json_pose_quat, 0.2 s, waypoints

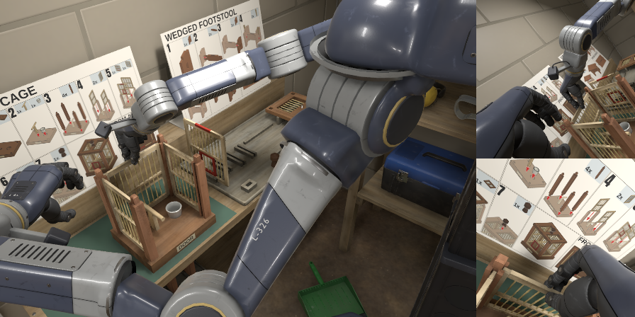R 620 135 210, 12 2 -99, 95 -29 11, 1, tips 14 37 124, 24 52 126, 7 54 125, -9 41 59, -20 37 55. L 518 356 307, 25 -51 -82, -37 73 -57, 34, tips 15 -22 124, 21 -71 126, 4 -71 126, -13 -72 122, -28 -74 109. Base. Camera -2 604 751, 44 -66 -61, -85 -52 -5
{"right": {"position": [0.620, 0.135, 0.210], "rotation": [0.028, 0.802, 0.593, 0.057], "gripper": 0.001, "thumb": [0.014, 0.037, 0.124], "index": [0.024, 0.052, 0.126], "middle": [0.007, 0.054, 0.125], "ring": [-0.009, 0.041, 0.059], "little": [-0.020, 0.037, 0.055]}, "left": {"position": [0.518, 0.356, 0.307], "rotation": [0.069, -0.218, 0.929, -0.292], "gripper": 0.034, "thumb": [0.015, -0.022, 0.124], "index": [0.021, -0.071, 0.126], "middle": [0.004, -0.071, 0.126], "ring": [-0.013, -0.072, 0.122], "little": [-0.028, -0.074, 0.109]}, "base": [0.000, 0.000, 0.000]}

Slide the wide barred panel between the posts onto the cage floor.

{"right": {"gripper": 0.000, "thumb": [0.016, 0.047, 0.121], "index": [0.023, 0.049, 0.125], "middle": [0.007, 0.050, 0.124], "ring": [-0.010, 0.040, 0.059], "little": [-0.020, 0.038, 0.055]}, "left": {"gripper": 0.035, "middle": [0.004, -0.072, 0.126]}}
